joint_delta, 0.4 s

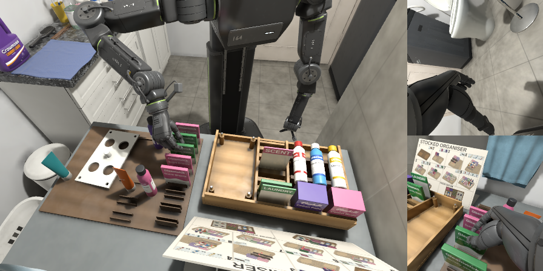R joints 104 103 -127 133 42 -36 85, 408 -332 885, 20 46 -87, 92 -40 0, 1, tips 13 30 105, 13 50 106, 5 37 63, -8 34 56, -18 33 50. L joints 14 14 -108 22 66 -54 137, 83 318 392, -47 -15 -87, 25 -97 3, 81, tips 13 10 103, 18 -89 104, 3 -90 105, -11 -90 102, -24 -88 86. Torso joints 682. Base. Camera 822 -338 1428, -62 12 -78, 24 97 -4

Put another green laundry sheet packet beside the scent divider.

R502506590516633431430499t500504499i500496499m500500497r500500498l500500498 L500500500501500500501500t500500500 B500500500
